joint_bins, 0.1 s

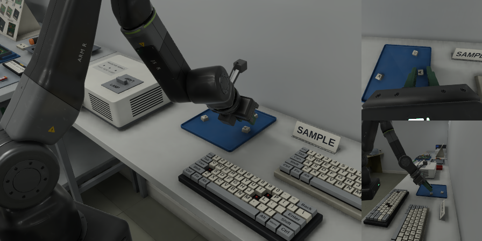R joints 22 44 110 -30 -18 -162, 565 -225 51, 67 -10 -74, -14 -99 1, 26. Torso joints 443. Camera -225 -534 573, 72 46 -52, 49 -87 -10

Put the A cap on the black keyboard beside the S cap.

128 129 128 129 128 127 59 128
